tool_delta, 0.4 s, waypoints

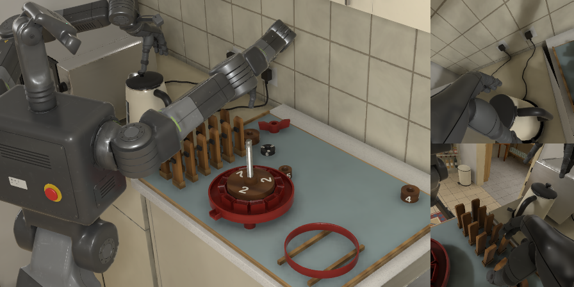R -5 987 1773, -14 92 -38, -94 -1 33, 68, tips 15 5 124, 24 88 126, 6 88 126, -10 40 66, -21 39 60. L -239 898 1897, 0 100 0, -45 0 -89, 96, tips 15 12 123, 21 -106 124, 4 -106 125, -13 -107 122, -28 -104 102. Base. Camera 1186, -4 53 84, 100 7 0

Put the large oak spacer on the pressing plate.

R456501500479500548501t500500500i500500500m500500500r500500500l500500500 L500500500 B500500500
